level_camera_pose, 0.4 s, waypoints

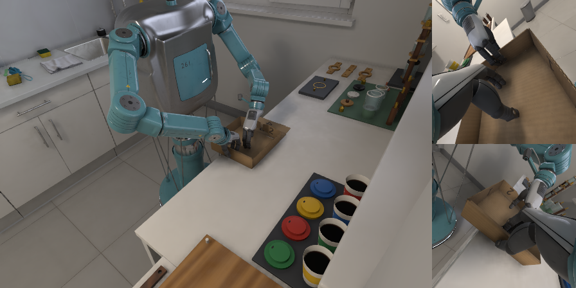R 8 716 817, 1 100 1, 64 -2 76, 6, tips 16 37 123, 22 57 124, 5 58 123. L 91 727 912, 0 100 0, 34 0 94, 66, tips 15 -7 125, 21 -89 125, 4 -87 125. Base. Camera 743, -5 63 78, 100 7 0
R502679454501600501564498576006t500500500i500500500m500500500 L523682478500600500534500594066t500500500i500500500m500500500 B500500500

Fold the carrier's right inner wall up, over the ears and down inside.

R502680454501600501564499577022t499491501i499508501m499509502 L523685479500600500534500594068t500501499i500501500m500498501
